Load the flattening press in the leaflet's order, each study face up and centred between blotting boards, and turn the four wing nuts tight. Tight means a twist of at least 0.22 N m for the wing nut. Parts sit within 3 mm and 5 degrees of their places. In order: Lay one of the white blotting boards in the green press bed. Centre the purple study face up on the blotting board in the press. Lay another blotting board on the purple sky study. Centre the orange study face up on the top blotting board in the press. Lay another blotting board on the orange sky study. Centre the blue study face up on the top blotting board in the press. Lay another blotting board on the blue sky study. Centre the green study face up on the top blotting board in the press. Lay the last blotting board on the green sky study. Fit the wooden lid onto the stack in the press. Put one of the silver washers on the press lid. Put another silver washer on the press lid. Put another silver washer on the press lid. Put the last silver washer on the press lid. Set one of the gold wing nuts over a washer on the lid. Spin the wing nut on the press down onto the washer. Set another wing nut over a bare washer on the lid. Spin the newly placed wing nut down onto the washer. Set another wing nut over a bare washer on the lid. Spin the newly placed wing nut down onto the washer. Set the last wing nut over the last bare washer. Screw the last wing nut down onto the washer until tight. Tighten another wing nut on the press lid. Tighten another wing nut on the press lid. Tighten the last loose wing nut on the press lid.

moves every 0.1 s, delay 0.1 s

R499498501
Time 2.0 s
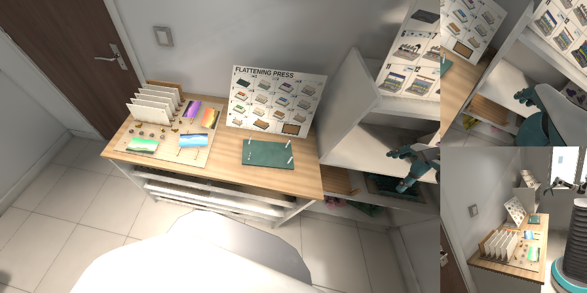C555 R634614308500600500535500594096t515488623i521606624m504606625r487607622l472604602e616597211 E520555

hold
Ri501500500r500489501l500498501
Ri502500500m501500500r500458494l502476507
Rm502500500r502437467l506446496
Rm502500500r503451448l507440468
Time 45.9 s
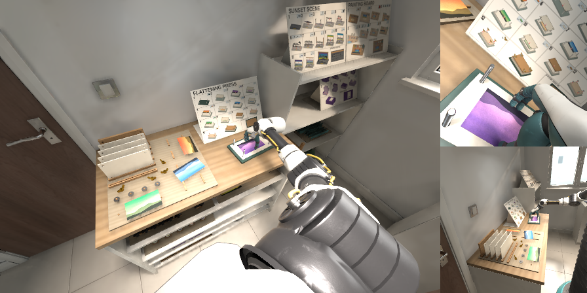C547 R549670418500600500448500586065t515508624i524587625m506588625r490541561l479540555e569606319 E460546

hold
Rr500500502
Rr500499501l500500501
R499495499r500499501
R499491499
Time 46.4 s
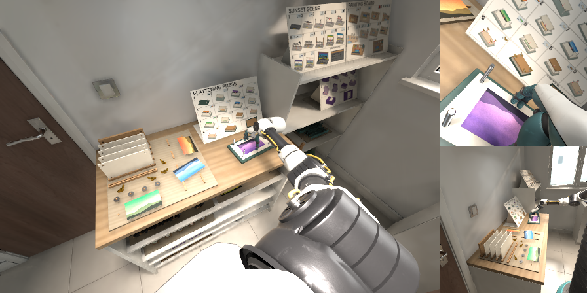C547 R549670418500600500448500586075t515501624i524592625m506592625r490541565l479539559e569606319 E460546

R500481499
R500468498
R500462498
R500466498
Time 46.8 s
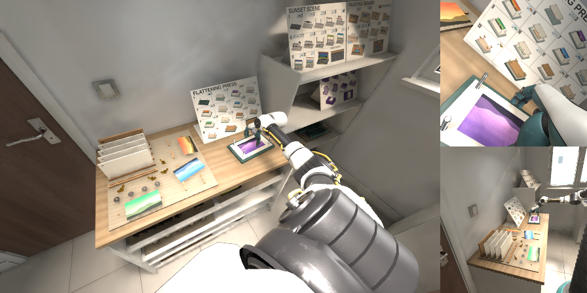C547 R549661418500600500448500586075t515501624i524592625m506592625r490540566l478539560e573603319 E460546

R499476498499500500500
hold
R499496499
hold
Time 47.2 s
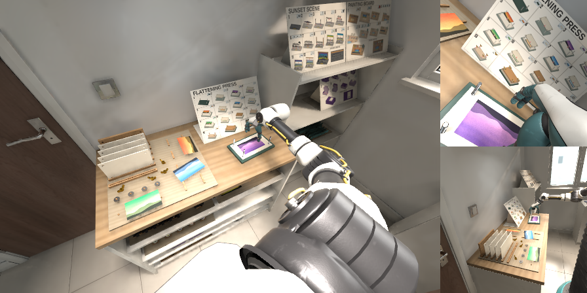C547 R549654418500600500448500586075t515501624i524592625m506592625r490540566l478539560e578599319 E460546

hold
Rt500503500i500499500m500499500
Rt500507500i500496500m500496500r500501498l501500498
Rt500502500i500499500m500499500r499500500l501500500
Rt500506500i500496500m500496500r500500499l500500499
R499501499t500504500i500498500
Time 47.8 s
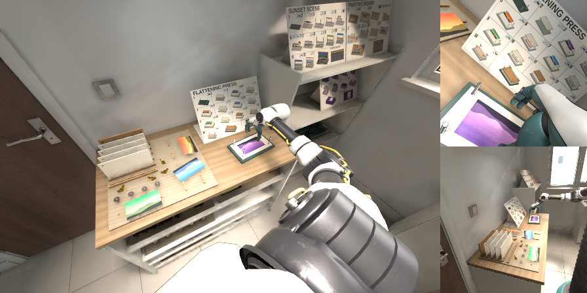C547 R549654418500600499448501586068t515506624i524589625m506589625r490540565l479539559e578599319 E460546

R500507499t500500501i499500500m500499500r500501500
R500516498t500494500i500504500m500504500r500500501l500500501
R500524498t500493500i500504500m500505500
R499526499501500500500
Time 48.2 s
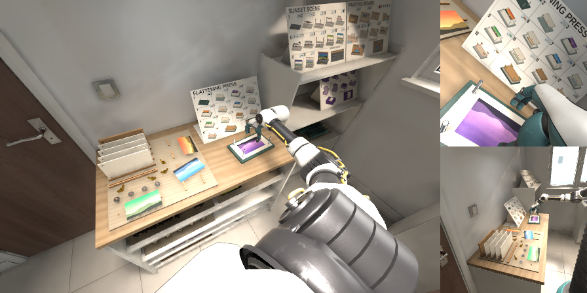C547 R549657418500600499448501586068t515506625i523589625m506589625r490541565l478539559e576601319 E460546

R499524499r500500501
R500519498
R500513498
R499507499
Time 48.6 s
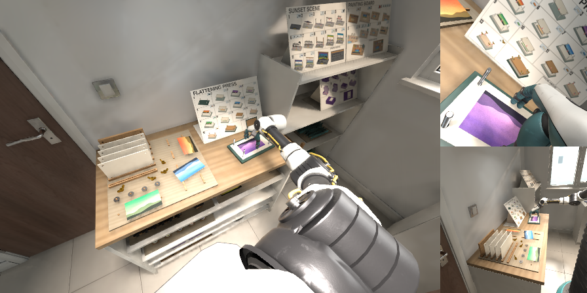C547 R550668418500600500448500586075t515502625i524591625m506592625r490540566l478539560e571605319 E460546

R499504499
hold
hold
Rt500504500i500495500m500495500
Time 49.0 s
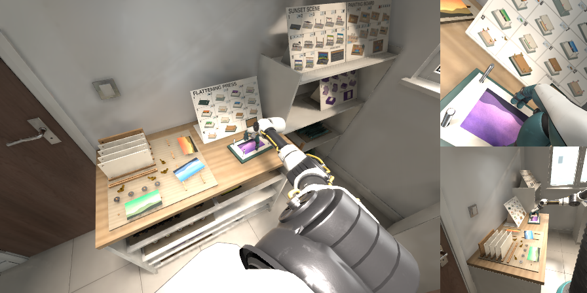C547 R549670418500600500448500586075t515501625i524591625m506591625r490540566l478539560e569606320 E460546

Rt500508500
Rt500504500i500495500
Rt500504500i500496500m500495500
Rt500504500
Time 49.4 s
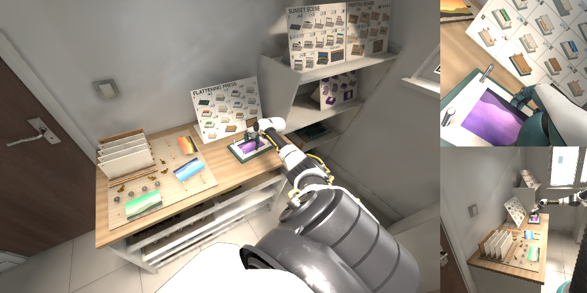C547 R550670418500600500448500586068t515504625i524587625m506588625r490540566l478539560e569606320 E460546

Rm500496500
Rt500504500m500501500
Rt500505500
Rt500503500i500498500m500498500r500500499
Rt501507500i500496500m500495500r500500497l501500498
Ri500495500
Rr500500497l501500497
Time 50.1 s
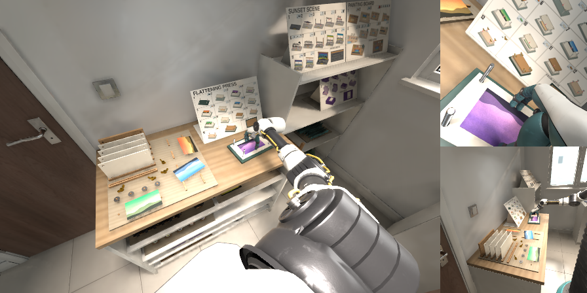C547 R550670418500600500448500586062t515507624i524583625m506585625r490540565l479539559e569606320 E460546

Rt500506500r500500497
R500499498r500500497l500500498
Rr500500497l500500498
R500498498
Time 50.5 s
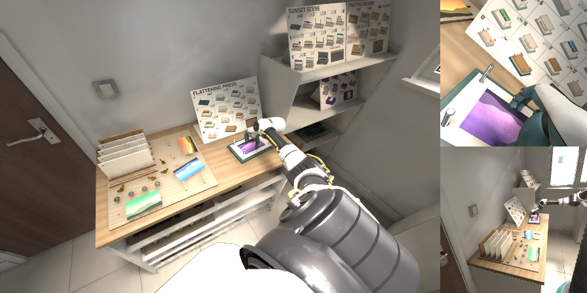C547 R550670418500600500448500586061t515507624i524582625m506585625r490540561l479539556e569606320 E460546

R500497498r500501498l500501498
hold
R499495498
R499493498r499501499l500501499
